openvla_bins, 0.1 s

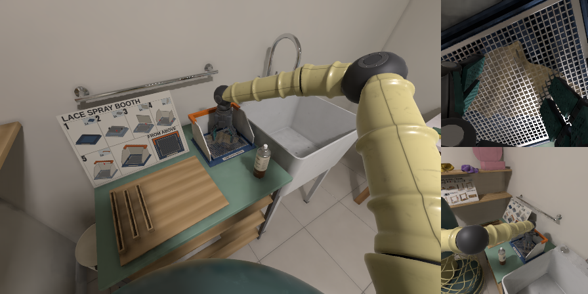R 14 -52 891, 0 73 68, 99 12 -13, 81. Base. Camera 599, 0 -73 -68

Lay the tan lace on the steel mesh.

129 130 128 128 128 128 211 128 128 128
